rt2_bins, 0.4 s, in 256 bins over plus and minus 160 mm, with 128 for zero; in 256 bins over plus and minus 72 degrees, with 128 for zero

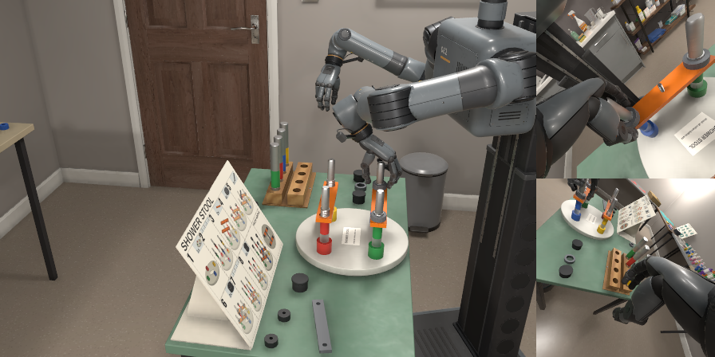R 322 -524 233, 0 0 -100, 65 76 0, 49, tips 16 14 123, 27 80 124, 6 80 125, -13 40 67. L 295 -40 167, 1 1 -100, 88 -47 0, 44, tips 17 -16 123, 26 -77 125, 6 -77 124, -13 -41 66. Base. Camera 800 1314 916, -12 -88 -46, -99 15 -3

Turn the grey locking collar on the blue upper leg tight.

0 128 128 128 128 128 128 123 128 128 128 128 128 128 128 128 128 128 128 128 128 129 128 128 128 204 138 128 128 128 128 128 128 128 128 128 128 128 129 128 128 128
